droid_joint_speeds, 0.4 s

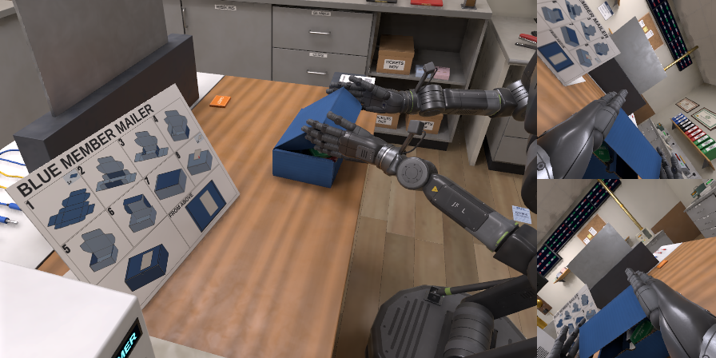R joints 4 26 -37 112 -19 -11 123, 433 -3 148, 31 95 -9, 95 -30 12, 30, tips 56 104 75, 27 144 96, 4 153 102, -19 141 101, -40 123 85. L joints -16 14 -17 119 -23 -7 124, 418 93 161, 57 -82 8, -82 -57 -1, 30, tips 56 -104 75, 27 -144 96, 5 -153 102, -17 -143 99, -39 -123 85. Torso joints 379. Base. Camera 142 959 637, 40 -70 -59, -87 -49 0

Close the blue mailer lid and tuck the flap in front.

[0.63, 0.56, -0.67, 0.21, 0.05, -0.67, -0.45, 0.70, 0.000, 0.000, 0.000, 0.000, 0.003, -0.006, 0.004, -0.001, 0.000, 0.003, 0.003, -0.003, 0.000, 0.000, 0.000, -0.01, 0.02, 0.01, 0.01, 0.01, 0.01, 0.01, 0.71, 0.000, 0.000, 0.000, 0.000, 0.000, 0.000, 0.000, 0.000, 0.000, 0.001, -0.004, -0.004, 0.000, 0.000, 0.000, 0.001, 0.000, 0.000, 0.000]
